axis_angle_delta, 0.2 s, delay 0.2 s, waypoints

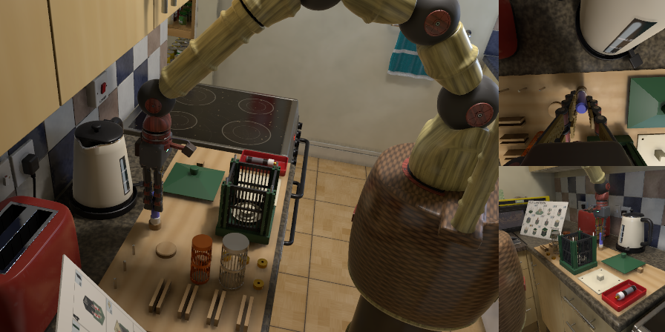R 654 282 1008, 0 1 -100, 26 -96 -1, 19. Camera 115 1074 1738, 30 -79 -54, -90 -42 11

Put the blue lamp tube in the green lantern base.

position: 0.0 0.0 0.1; rotation: -0.81 -0.59 -0.07 0.5; gripper: 1.0
